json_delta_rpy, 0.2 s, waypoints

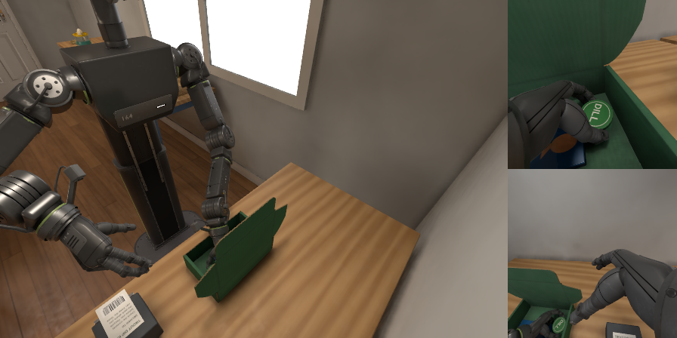R 553 -245 1152, 13 66 -74, 98 -20 0, 81, tips 13 -11 103, 20 89 104, 5 90 105, -8 34 56, -18 33 51. L 559 -91 823, 7 -55 -83, -99 -12 0, 50, tips 12 -7 105, 20 -69 106, 5 -70 106, -9 -36 47, -18 -35 43. Base. Camera 876 -274 1563, -52 55 -65, 72 70 3

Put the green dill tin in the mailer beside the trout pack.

{"right": {"position": {"x": 7.1, "y": -0.1, "z": -10.0}, "thumb": {"thumb_x": 0.0, "thumb_y": 5.0, "thumb_z": 1.0}, "index": {"index_x": 0.0, "index_y": -8.0, "index_z": 1.0}, "middle": {"middle_x": 0.0, "middle_y": -6.0, "middle_z": 0.0}, "ring": {"ring_x": -0.3, "ring_y": 0.0, "ring_z": 0.5}, "little": {"little_x": 0.1, "little_y": 0.0, "little_z": 0.0}}, "left": {"position": {"x": 0.9, "y": 0.2, "z": 1.2}, "grip": 0.45, "thumb": {"thumb_x": 1.0, "thumb_y": -8.0, "thumb_z": 0.0}, "index": {"index_x": 0.0, "index_y": 3.0, "index_z": 0.0}, "middle": {"middle_x": 0.0, "middle_y": 4.0, "middle_z": -1.0}, "ring": {"ring_x": -0.2, "ring_y": -0.2, "ring_z": -0.1}, "little": {"little_x": 0.3, "little_y": 0.0, "little_z": 0.0}}, "base": {"forward": 0.1, "left": 0.0, "turn_left": 0.0}}
